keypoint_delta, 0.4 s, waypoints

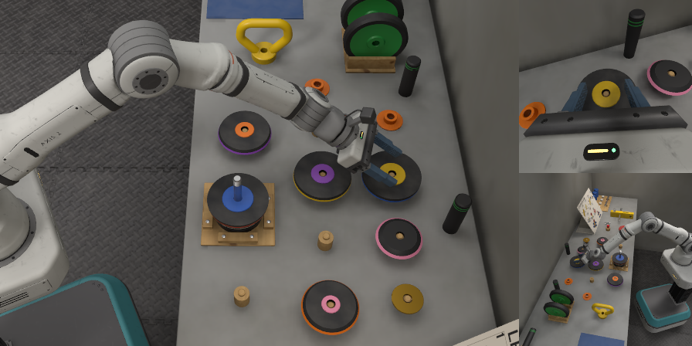R 278 1111 766, 80 56 -21, -25 0 -97, 66. Camera 2041, 0 83 56, 100 0 0

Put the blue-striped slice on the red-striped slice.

R500517500501497501501499501
